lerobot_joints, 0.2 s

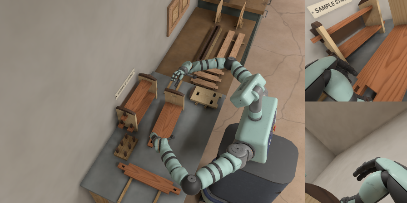R joints 73 64 -56 85 7 58 61, 589 -108 1057, 7 96 -26, 15 25 96, 48, tips 13 9 105, 17 70 105, 3 70 106. L joints 95 87 -89 110 106 -33 38, 560 220 893, -6 -35 -94, -94 34 -6, 34, tips 13 -7 105, 13 -72 105, 5 -36 62. Torso joints 152. Base. Camera 197 963 2363, 28 -54 -80, -90 -43 -3
{"right_j1.pos": 73.2, "right_j2.pos": 64.0, "right_j3.pos": -55.8, "right_j4.pos": 85.1, "right_j5.pos": 6.6, "right_j6.pos": 58.1, "right_j7.pos": 60.7, "right_grip.pos": 60, "right_thumb_x.pos": 12.6, "right_thumb_y.pos": 9.3, "right_thumb_z.pos": 104.5, "right_index_x.pos": 17.5, "right_index_y.pos": 70.1, "right_index_z.pos": 105.4, "right_middle_x.pos": 3.2, "right_middle_y.pos": 70.1, "right_middle_z.pos": 105.5, "left_j1.pos": 95.5, "left_j2.pos": 86.8, "left_j3.pos": -88.7, "left_j4.pos": 110.2, "left_j5.pos": 105.8, "left_j6.pos": -33.0, "left_j7.pos": 37.5, "left_grip.pos": 43, "left_thumb_x.pos": 12.7, "left_thumb_y.pos": -7.0, "left_thumb_z.pos": 104.6, "left_index_x.pos": 12.6, "left_index_y.pos": -71.7, "left_index_z.pos": 105.1, "left_middle_x.pos": 5.1, "left_middle_y.pos": -36.2, "left_middle_z.pos": 62.5, "t1.pos": 152.0, "forward.pos": 0.0, "left.pos": 0.0, "turn_left.pos": 0.0}

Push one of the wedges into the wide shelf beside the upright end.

{"right_j1.pos": 78.0, "right_j2.pos": 68.3, "right_j3.pos": -58.0, "right_j4.pos": 91.0, "right_j5.pos": 11.7, "right_j6.pos": 43.0, "right_j7.pos": 70.6, "right_grip.pos": 60, "right_thumb_x.pos": 12.5, "right_thumb_y.pos": 9.3, "right_thumb_z.pos": 104.6, "right_index_x.pos": 17.5, "right_index_y.pos": 70.0, "right_index_z.pos": 105.4, "right_middle_x.pos": 3.2, "right_middle_y.pos": 70.1, "right_middle_z.pos": 105.5, "left_j1.pos": 93.5, "left_j2.pos": 86.8, "left_j3.pos": -84.5, "left_j4.pos": 107.9, "left_j5.pos": 118.1, "left_j6.pos": -37.2, "left_j7.pos": 19.6, "left_grip.pos": 43, "left_thumb_x.pos": 12.8, "left_thumb_y.pos": -6.1, "left_thumb_z.pos": 104.7, "left_index_x.pos": 12.7, "left_index_y.pos": -72.0, "left_index_z.pos": 105.0, "left_middle_x.pos": 5.0, "left_middle_y.pos": -36.1, "left_middle_z.pos": 62.5, "t1.pos": 152.0, "forward.pos": 0.0, "left.pos": -0.2, "turn_left.pos": 0.0}
